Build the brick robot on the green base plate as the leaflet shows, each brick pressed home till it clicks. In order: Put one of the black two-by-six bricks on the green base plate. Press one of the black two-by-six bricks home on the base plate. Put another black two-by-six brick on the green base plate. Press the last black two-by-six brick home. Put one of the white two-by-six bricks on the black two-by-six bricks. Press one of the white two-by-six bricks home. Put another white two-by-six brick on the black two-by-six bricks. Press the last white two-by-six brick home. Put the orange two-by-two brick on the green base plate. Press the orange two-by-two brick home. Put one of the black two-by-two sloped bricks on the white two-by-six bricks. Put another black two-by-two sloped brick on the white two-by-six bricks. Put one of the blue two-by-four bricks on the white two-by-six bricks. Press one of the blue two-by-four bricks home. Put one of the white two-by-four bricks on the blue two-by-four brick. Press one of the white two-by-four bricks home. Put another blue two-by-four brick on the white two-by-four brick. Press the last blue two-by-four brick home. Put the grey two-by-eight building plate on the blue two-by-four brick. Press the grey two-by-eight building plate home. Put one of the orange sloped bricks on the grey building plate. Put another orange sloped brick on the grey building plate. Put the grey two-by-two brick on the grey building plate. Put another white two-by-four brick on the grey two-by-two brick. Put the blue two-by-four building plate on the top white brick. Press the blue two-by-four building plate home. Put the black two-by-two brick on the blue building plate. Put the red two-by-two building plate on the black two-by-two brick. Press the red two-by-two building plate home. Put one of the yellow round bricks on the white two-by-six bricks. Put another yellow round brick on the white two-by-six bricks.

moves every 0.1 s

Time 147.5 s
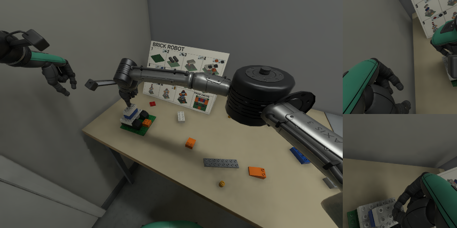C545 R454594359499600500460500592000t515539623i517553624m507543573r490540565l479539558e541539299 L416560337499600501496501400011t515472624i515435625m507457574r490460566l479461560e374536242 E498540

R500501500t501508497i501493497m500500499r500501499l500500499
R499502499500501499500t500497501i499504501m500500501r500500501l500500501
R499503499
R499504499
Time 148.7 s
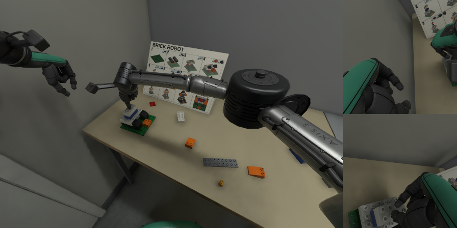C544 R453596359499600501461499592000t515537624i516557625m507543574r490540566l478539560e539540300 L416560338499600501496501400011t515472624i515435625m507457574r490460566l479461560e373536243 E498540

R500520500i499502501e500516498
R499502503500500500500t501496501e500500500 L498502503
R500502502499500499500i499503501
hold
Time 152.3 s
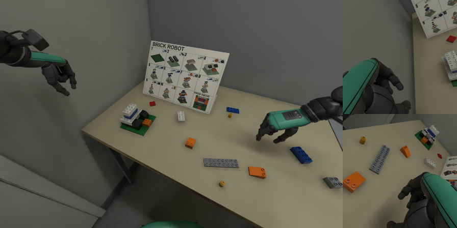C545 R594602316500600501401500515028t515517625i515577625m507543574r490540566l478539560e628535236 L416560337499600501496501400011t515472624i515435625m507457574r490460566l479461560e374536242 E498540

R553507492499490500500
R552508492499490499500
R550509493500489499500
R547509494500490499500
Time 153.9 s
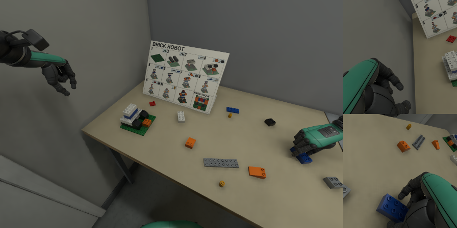C545 R629616310500600499401500490028t515517625i515577625m507543574r490540566l478539560e627540244 L416560337499600501496501400011t515472624i515435625m507457574r490460566l479461560e374536242 E498540

R500503500
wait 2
Rt500504500i500496500
Rt500510500i500491500
R500500500t500513500i500488500
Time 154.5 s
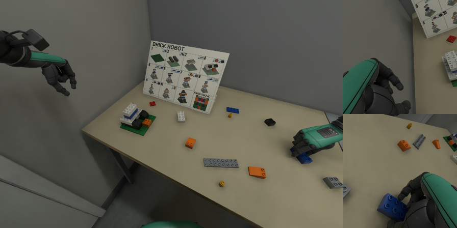C545 R629617310500600499401500490023t515520625i515573626m507543574r490540566l478539560e627540245 L416560337499600501496501400011t515472624i515435625m507457574r490460566l479461560e374536242 E498540

Rt500512500i500489500
Rt501503499i501496499r500500499
Rt501512496i502487496m500500497r500500498l501500498
Rt502521493i504479492r500500497
Rt502523492i503478492m500500497r500500497l501500497
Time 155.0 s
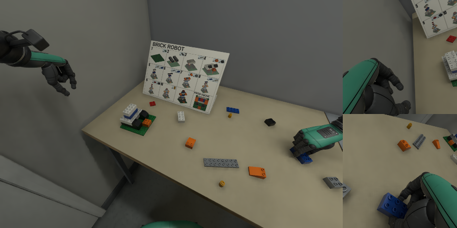C545 R629617310500600499401500490014t515526624i515567625m507543572r490540564l479539558e627540245 L416560337499600501496501400011t515472624i515435625m507457574r490460566l479461560e374536242 E498540

Rt502525492i503476492m500500497r500500497
Ri503477492m500500497r500500497l501500497
R499497500m500500497r500500497
R494488501500501500500m500500497r500500497l500500498
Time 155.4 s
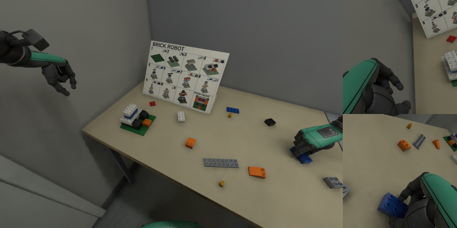C545 R629616310500600499401500490014t515526624i515567625m507543568r490540561l479539555e627540244 L416560337499600501496501400011t515472624i515435625m507457574r490460566l479461560e374536242 E498540

R486480503m500500497r500501497l500500498
R473480507500502500500
R461484511500503500500m500500497r500501498l500501498
R453488513500504500500
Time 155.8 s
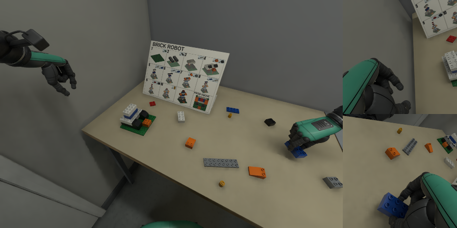C545 R618609313501600499400500493014t515526624i515567625m507543565r491540558l479539553e627538242 L416560337499600501496501400011t515472624i515435625m507457574r490460566l479461560e374536242 E498540

R450489514500504500500
R449490514500504501500m500501499r499501499l500501499
R449490514500504501500
R449491513500504501500
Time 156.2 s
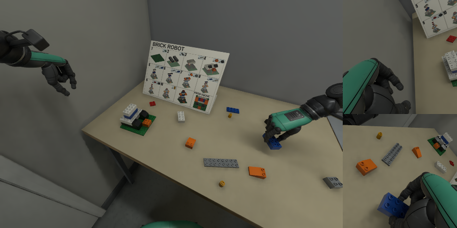C545 R595604319501600499400501499014t515526624i515567625m507544563r490541557l478541551e627538244 L416560337499600501496501400011t515472624i515435625m507457574r490460566l479461560e374536242 E498540

R449491513501504500500r500502499l500501499
R449492514501504500500
R449492514501504501500e494503519
R449492514500504501500e492501523
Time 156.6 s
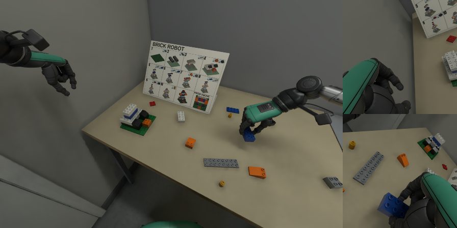C545 R573601325500600499400500505014t515526624i515567625m507544563r490543556l478542551e625540251 L416560337499600501496501400011t515472624i515435625m507457574r490460566l479461560e374536242 E498540

R449492513500504500500
R448493513500504500500
R449493514501504500500
R449493514501504500500
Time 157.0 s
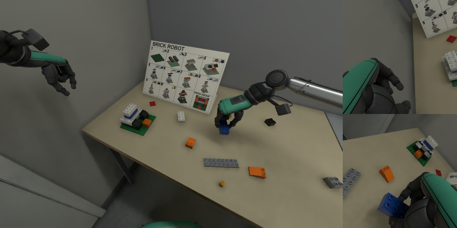C545 R550598331501600499401501511014t515526624i515567625m507544563r490543556l478542551e619542263 L416560337499600501496501400011t515472624i515435625m507457574r490460566l479461560e374536242 E498540

R449493513501504501500
R449493513501505501500e478500530
R449493514500504500500e475498531
R449493514500504500500e471499531
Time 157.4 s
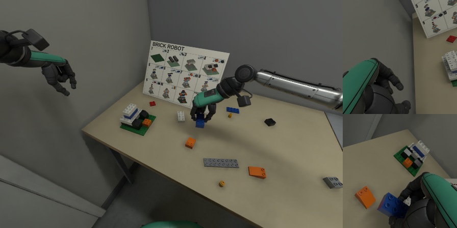C545 R530595337500600499401500517014t515526624i515567625m507544563r490543556l478542551e609542277 L416560337499600501496501400011t515472624i515435625m507457574r490460566l479461560e374536242 E498540

R449494514501504500500e469499529
R449494514501504500500e467498527
R449494513501504500500e464498526
R449494514501504500500e461497524
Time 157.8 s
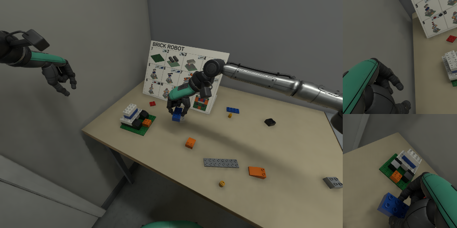C545 R505593344500600499403501524014t515526624i515567625m507544563r490543556l478542551e594542290 L416560337499600501496501400011t515472624i515435625m507457574r490460566l479461560e374536242 E498540

R449495514501504500500e459496521
R449495514501504500500e456496519
R449495514501504500500e454497516
R449496514501504501500e452497513
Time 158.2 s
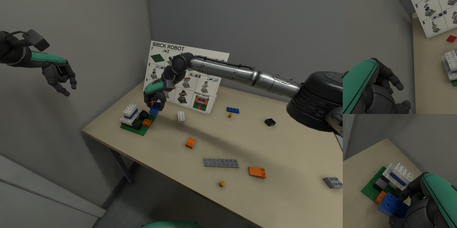C545 R482590350501600498404501529014t515526624i515567625m507544563r490543556l478542551e574540298 L416560337499600501496501400011t515472624i515435625m507457574r490460566l479461560e374536242 E498540

R450497515501505501500
R453498514501505500500
R457499512501504500500
R464503511
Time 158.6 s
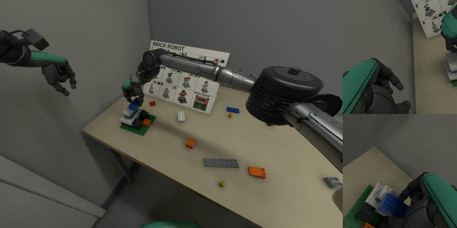C545 R461589356500600498406501535014t515526624i515567625m507544563r490543556l478542551e551540301 L416560337499600501496501400011t515472624i515435625m507457574r490460566l479461560e374535242 E498540

R473507509501502500500
R486506505
hold
hold
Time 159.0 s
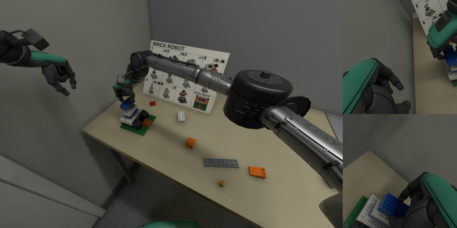C545 R453592358500600498407501537014t515526624i515567625m507544563r490543556l478542551e541541299 L416560337499600501496501400011t515472624i515435625m507457574r490460566l479461560e374535242 E498540

R502500500501500501500
hold
R500500500
R500501500
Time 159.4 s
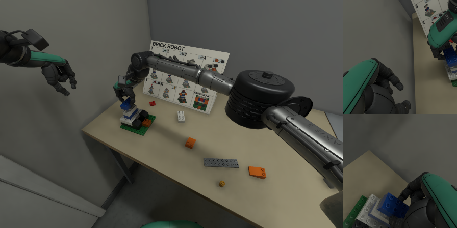C545 R453592358500600499407500537014t515526624i515567625m507544563r490543556l478542551e542541299 L416560337499600501496501400011t515472624i515435625m507457574r490460566l479461560e374535242 E498540

R501504501
R502507501
R501506501
R500505500
